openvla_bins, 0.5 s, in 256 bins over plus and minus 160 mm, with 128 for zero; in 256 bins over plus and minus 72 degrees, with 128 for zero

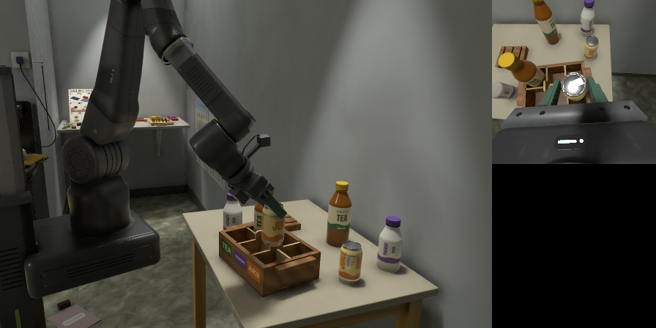R 63 102 911, 59 64 50, 47 23 -85, 52. Base. Camera 525, 2 -97 -25

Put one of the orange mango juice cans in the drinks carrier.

126 143 129 128 128 128 108 128 128 128
